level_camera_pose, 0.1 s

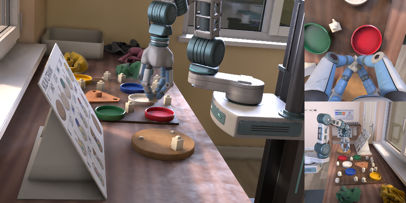R 44 401 1334, 0 100 0, 83 1 -55, 18, tips 0 -19 157, 19 0 157, 0 18 158, -19 0 157. Camera 509, 3 31 95, 100 -9 0
R511600583500600500583501445018t500500500i500500500m500500500r500500500

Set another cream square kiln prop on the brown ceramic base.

R517600571500600500588500452003t500512495i486500492m500482491r515500492
